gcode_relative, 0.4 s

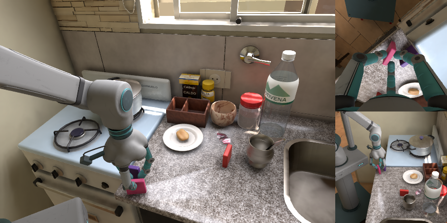R 303 213 61, 0 0 -100, 40 92 0, 22, tips 0 -23 179, 14 9 180, -19 11 179. Camera 267 -251 608, 27 77 -58, 92 -39 -9

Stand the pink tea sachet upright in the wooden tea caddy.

G91 G1 X0.5 Y0.6 Z29.2 A0.0 B0.0 C1.0 S3.0
M100 (thumb) 0.0 3.9 -1.9
M100 (index) 1.5 0.4 -1.2
M100 (middle) 6.1 -3.4 -1.7
